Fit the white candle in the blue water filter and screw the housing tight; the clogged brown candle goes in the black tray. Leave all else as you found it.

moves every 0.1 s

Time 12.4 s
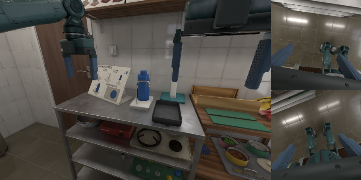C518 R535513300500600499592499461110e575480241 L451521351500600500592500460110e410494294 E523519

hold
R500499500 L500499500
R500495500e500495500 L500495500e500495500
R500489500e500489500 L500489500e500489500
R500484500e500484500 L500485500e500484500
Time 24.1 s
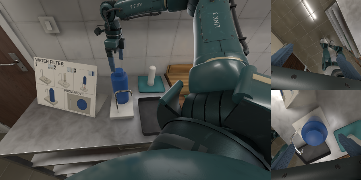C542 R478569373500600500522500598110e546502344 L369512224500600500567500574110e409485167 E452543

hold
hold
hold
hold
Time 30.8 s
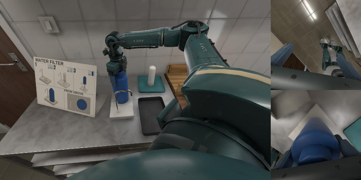C542 R478594371500600500548500588096e551531352 L369512224500600500567500574110e409485167 E452543

hold
hold
R500500500500501500500
R500500500500519500500
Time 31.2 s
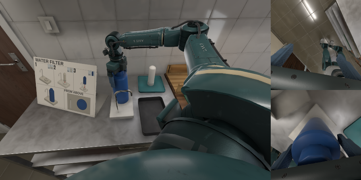C542 R478594371500600500548500588105e551531352 L369512224500600500567500574110e409485167 E452543

R500500499500542500500
R500500499500553500500
R500500500500556500500e499498500
R500500500500556500500
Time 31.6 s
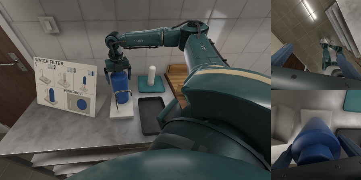C542 R478594371500600500594500534105e551531352 L369512224500600500567500574110e409485167 E452543

R500500500500557500500
R501500500500556500500e499498500
R500500501500556500500
R500500500500557500500
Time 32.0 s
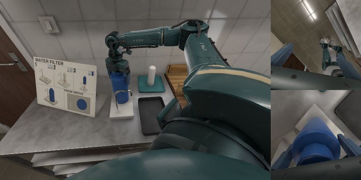C542 R478594371500600500581500442105e550530352 L369512224500600500567500574110e409485167 E452543

R500500500500557500500e499498500
R500500500500556500500
R500500500500557500500
R500500500500556500500e499498500
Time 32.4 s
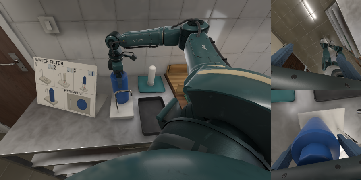C542 R478594371500600499510499400105e550530352 L369512224500600500567500574110e409485167 E452543

R500500500500556500500
R500500500500557500500
R500500500500557500500e498497500
R500500500501556499500
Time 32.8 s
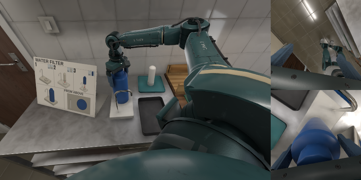C542 R478594371500600499431499428105e550529352 L369512224500600500567500574110e409485167 E452543

R500500500501556499500
R500500500500556500500
R500500500500555500500e499498500
R500500500500544500500
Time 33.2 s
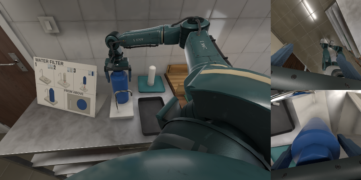C542 R478594371500600500400500502105e550528352 L369512224500600500567500574110e409485167 E452543

R500500500500530500460
R500500500500515500460
R500500500500505500460
R500500500500501500460
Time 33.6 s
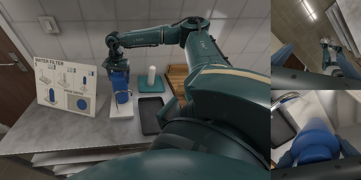C542 R478594371500600500402500522091e550528352 L369512224500600500567500574110e409485167 E452543

R500500500500500500490
R500500500500500500490
R500500500500498500490
R500501500500481500500
R499501500500460500500
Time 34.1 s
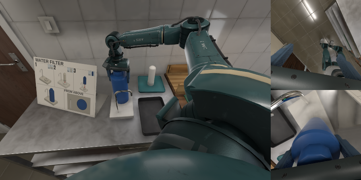C542 R478594371500600500401500510091e550529352 L369512224500600500567500574110e409485167 E452543

R500501500500450500500e499499500
R500501500500447500500
R499501500500447500500
R500501500500445500500
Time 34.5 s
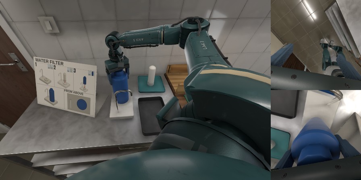C542 R478594371500600500422500438091e550529352 L369512224500600500567500574110e409485167 E452543

R500501500500446500500
R499501500499446500500e500500500
R499501500499447500500
R499501500499446500500
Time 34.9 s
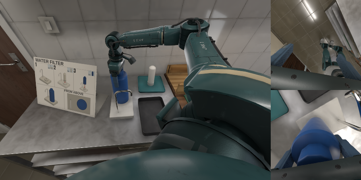C542 R478594371500600500492500400091e550529353 L369512224500600500567500574110e409485167 E452543

R500501500499446500500
R500501500499447500500e500500500
R500501500499446500500
R499501500499446500500
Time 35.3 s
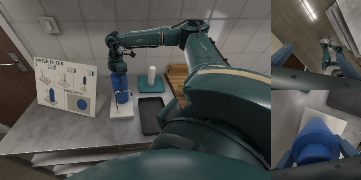C542 R478594371500600500567500426091e551530352 L369512224500600500567500574110e409485167 E452543

R499501500499447500500
R500501500499446500500e499500500
R500501500499446500500
R500501500499446499500
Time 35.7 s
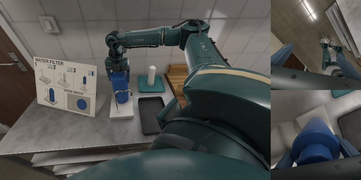C542 R478594371500600500599500488091e551530352 L369512224500600500567500574110e409485167 E452543

R500501500499447499500
R500501500499446499500e499498500
R500501500499446499500
R500501500500448499500
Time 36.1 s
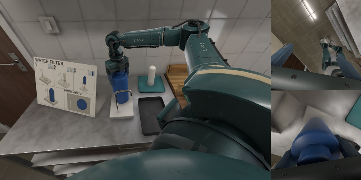C542 R478594371500600500570500571091e551531353 L369512224500600500567500574110e409485167 E452543

R500501500500465499500
R500502500500486499500
hold
hold
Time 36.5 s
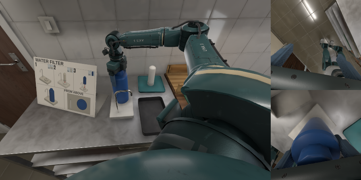C542 R478594371500600500544500590091e551531352 L369512224500600500567500574110e409485167 E452543

R500500500500500500500
hold
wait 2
R500500500500500500515
hold
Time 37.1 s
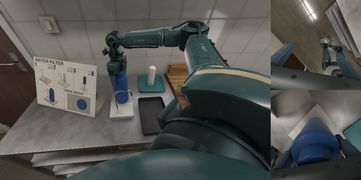C542 R478594371500600500544500590099e551531352 L369512224500600500567500574110e409485167 E452543

hold
hold
hold
R500500500500515500500
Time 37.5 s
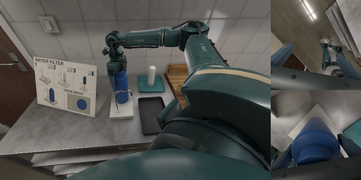C542 R478594371500600500547500588106e551531352 L369512224500600500567500574110e409485167 E452543

R500500500500539499500
R500500500500553499500
R499500500500556500500e498496500
R500500500500557500500
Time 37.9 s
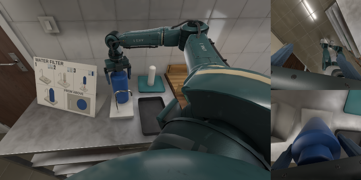C542 R478594371500600500595500530106e550531352 L369512224500600500567500574110e409485167 E452543

R500500500500557500500
R500500500500557500500
R500500500500557500500
R500500500500557500500e499498500
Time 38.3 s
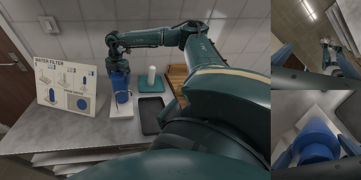C542 R478594371500600499590500456106e550531352 L369512224500600500567500574110e409485167 E452543

R500500500500556500500
R500500500501557500500
R500500500500557500500e499498500
R500500500500557500500
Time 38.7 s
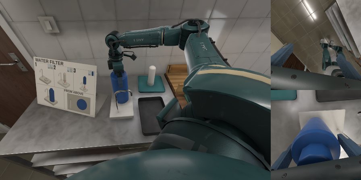C542 R478594371500600500525500403106e550530352 L369512224500600500567500574110e409485167 E452543

R500500500500557500500
R501500499500558499500e498497500
R500500500500558499500
R499500500501556500500
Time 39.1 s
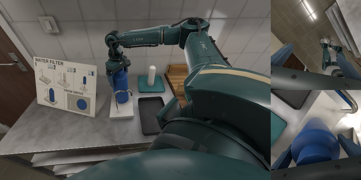C542 R478594371500600500434500425106e550529352 L369512224500600500567500574110e409485167 E452543

R500500500500557500500
R500500500500557500500e499498500
R500500500500557500500
R500500500500548500500
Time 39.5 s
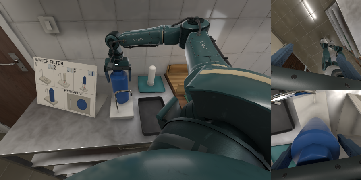C542 R478594371500600499400500500106e550529352 L369512224500600500567500574110e409485167 E452543

R500500500500533500460
R500500500500518500460
R500500500500507500460
R500500500500501500460
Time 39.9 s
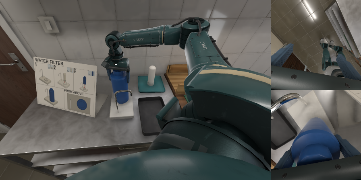C542 R478594371500600499403500523092e550529352 L369512224500600500567500574110e409485167 E452543

R500500500500499500490
R500500500500485500490e498497500
R500501500500464500490
R500501500500451500500
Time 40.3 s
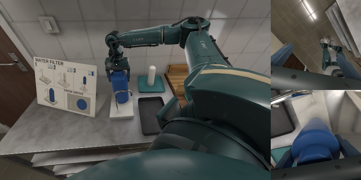C542 R478594371500600499401500488092e550528352 L369512224500600500567500574110e409485167 E452543

R500501500500447500500
R500501500500447500500e500500500
R500501500500447500500
R499501500500447500500
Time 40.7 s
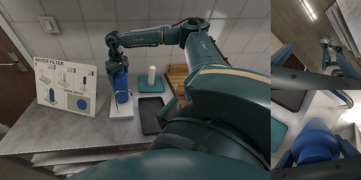C542 R478594371500600500440500420092e550529352 L369512224500600500567500574110e409485167 E452543

R499501500500446500500
R499501500500446500500
R499501500500446500500e500500500
R499501500499447500500
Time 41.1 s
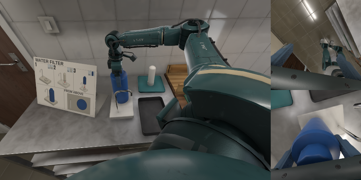C542 R478593371500600500517500401092e550530352 L369512224500600500567500574110e409485167 E452543

R499501500499446500500
R499501499499446500500
R499501499499446500500e500500500
R499501499499445500500
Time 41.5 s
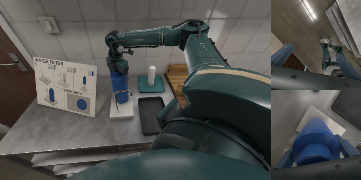C542 R478593371500600500584500445092e551530352 L369512224500600500567500574110e409485167 E452543

R499501499499446500500
R499501499499447500500
R500501499499447500500e499499500
R500501499499446500500
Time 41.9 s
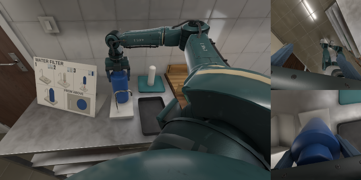C542 R478593371500600500597500522092e551531352 L369512224500600500567500574110e409485167 E452543

R500501499499446499500
R500501499499446499500
R500501499499447499500
R500501499499460499500e499498500
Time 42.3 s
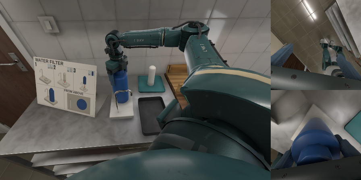C542 R478593371499600500559500581092e551532352 L369512224500600500567500574110e409485167 E452543

R500502499499482499500
hold
hold
R500500500500500500500
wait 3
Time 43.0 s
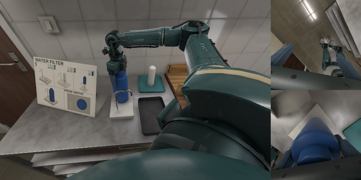C542 R478593371500600500545500589092e551531352 L369512224500600500567500574110e409485167 E452543

R500500500500500500514
hold
hold
hold
